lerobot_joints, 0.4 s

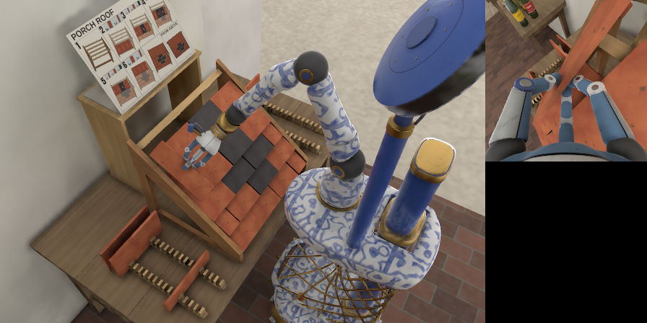R joints 10 25 18 120 88 38 5, 541 227 1044, 37 75 -56, 39 -67 -63, 3, tips 0 -17 146, 4 4 146, -5 4 146. Torso joints 570. Base. Camera -111 886 2173, 34 -53 -78, -85 -53 -1
{"j1.pos": 9.6, "j2.pos": 24.8, "j3.pos": 18.1, "j4.pos": 119.8, "j5.pos": 88.4, "j6.pos": 38.2, "j7.pos": 5.3, "grip.pos": 2, "thumb_x.pos": 0.0, "thumb_y.pos": -16.6, "thumb_z.pos": 145.8, "index_x.pos": 4.2, "index_y.pos": 4.1, "index_z.pos": 146.1, "middle_x.pos": -5.4, "middle_y.pos": 3.9, "middle_z.pos": 145.5, "t1.pos": 569.7, "forward.pos": 0.0, "left.pos": 0.0, "turn_left.pos": 0.0}

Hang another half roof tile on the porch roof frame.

{"j1.pos": 10.3, "j2.pos": 27.7, "j3.pos": 18.4, "j4.pos": 119.9, "j5.pos": 93.6, "j6.pos": 38.3, "j7.pos": -2.1, "grip.pos": 25, "thumb_x.pos": 0.0, "thumb_y.pos": 12.4, "thumb_z.pos": 127.4, "index_x.pos": -29.8, "index_y.pos": -16.4, "index_z.pos": 110.8, "middle_x.pos": 26.7, "middle_y.pos": -15.3, "middle_z.pos": 112.5, "t1.pos": 569.8, "forward.pos": -0.2, "left.pos": 0.1, "turn_left.pos": 0.0}
